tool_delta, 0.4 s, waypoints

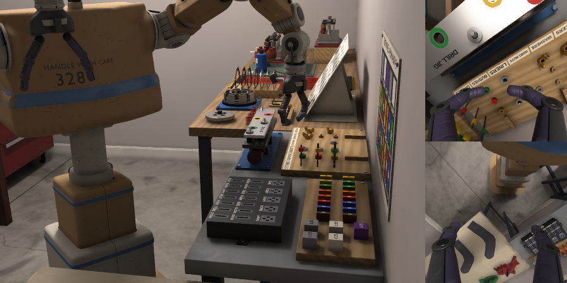R -340 228 1161, 0 100 0, 82 0 57, 126, tips 0 -74 146, 0 74 147. L 223 456 1540, -1 100 0, 68 1 73, 35, tips 0 26 130, 0 -25 131. Base. Camera 1403, -1 31 95, 100 3 0

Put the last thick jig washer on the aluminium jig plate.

R500500500t500500500i500500500 L443624557499499500499t500499500i500500500 B500500500
